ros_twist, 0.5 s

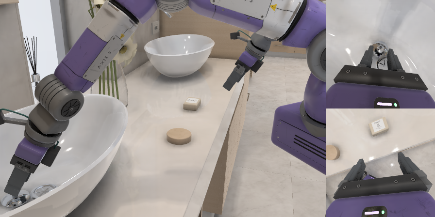R 499 25 129, 40 28 -87, 57 -82 0, 94. L 301 739 62, 22 46 -86, 90 -43 0, 41. Camera -338 708 465, 83 -41 -38, -44 -90 0

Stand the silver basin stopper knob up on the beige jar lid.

right_twist: {linear: {x: 0.000, y: 0.000, z: 0.000}, angular: {x: 0.00, y: 0.00, z: 0.00}}
right_gripper: {position: 0.094}
left_twist: {linear: {x: 0.008, y: 0.019, z: -0.031}, angular: {x: 0.00, y: 0.00, z: 0.00}}
left_gripper: {position: 0.041}
